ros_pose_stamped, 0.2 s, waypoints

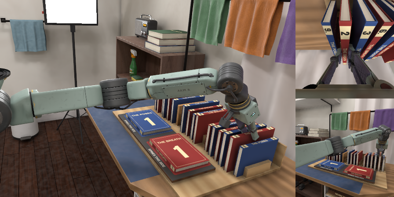R 978 -264 141, 57 1 -82, 0 100 1, 15. Base. Camera 339 -748 526, 42 83 -36, 90 -43 5
pose: {position: {x: 0.9775, y: -0.2636, z: 0.1408}, orientation: {x: 0.000, y: 0.954, z: 0.004, w: 0.301}}
gripper: {position: 0.0148}
base: {forward: 0.0000, left: 0.0000, turn_left: 0.000}

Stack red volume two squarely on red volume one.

pose: {position: {x: 0.9774, y: -0.2634, z: 0.1412}, orientation: {x: 0.000, y: 0.953, z: 0.003, w: 0.301}}
gripper: {position: 0.0068}
base: {forward: 0.0000, left: 0.0001, turn_left: 0.000}
